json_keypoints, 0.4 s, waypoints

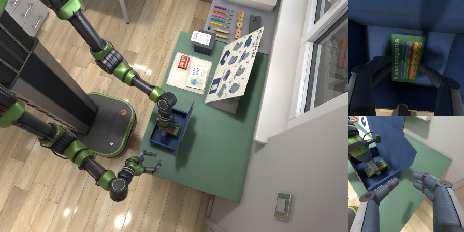R 570 -200 925, 66 53 -53, 71 -67 20, 27, tips 0 -23 146, 12 22 147, -12 22 147. L 571 -4 791, 15 1 -99, -7 -100 -2, 53, tips 0 35 145, 12 -35 147, -12 -36 146. Base. Camera 646 -285 1995, -5 28 -96, 96 29 3
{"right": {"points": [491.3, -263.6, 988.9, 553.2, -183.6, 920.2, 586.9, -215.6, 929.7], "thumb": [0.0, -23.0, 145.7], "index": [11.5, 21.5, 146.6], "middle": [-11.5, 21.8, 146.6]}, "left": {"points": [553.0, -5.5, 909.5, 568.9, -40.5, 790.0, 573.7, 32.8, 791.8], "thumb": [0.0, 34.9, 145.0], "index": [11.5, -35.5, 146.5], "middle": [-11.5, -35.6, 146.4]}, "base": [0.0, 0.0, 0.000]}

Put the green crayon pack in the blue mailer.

{"right": {"points": [492.2, -263.5, 988.2, 554.0, -183.4, 919.4, 588.0, -215.6, 929.0], "thumb": [0.0, -23.6, 145.7], "index": [11.5, 21.9, 146.7], "middle": [-11.5, 21.5, 146.2]}, "left": {"points": [552.9, -5.3, 907.7, 569.4, -33.2, 788.5, 573.3, 25.6, 789.8], "thumb": [0.0, 25.9, 143.5], "index": [11.5, -26.2, 145.4], "middle": [-11.5, -27.3, 145.3]}, "base": [-0.5, -0.7, 0.000]}
